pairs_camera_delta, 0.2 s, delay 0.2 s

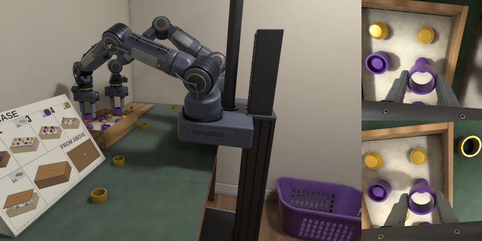R -333 -60 1248, -1 95 31, 97 9 -22, 42. L -451 -26 1153, -1 95 32, -97 -9 22, 43. Base. Camera 464, 2 -95 -32

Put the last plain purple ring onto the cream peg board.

R: position x=-2 y=+4 z=+0 rotation rx=+0.0 ry=+0.0 rz=+0.2 grip=-4 | L: position x=-1 y=+3 z=+2 rotation rx=+0.0 ry=-0.1 rz=+0.2 grip=-5 | base forward=+0 left=+0 turn_left=+0.0
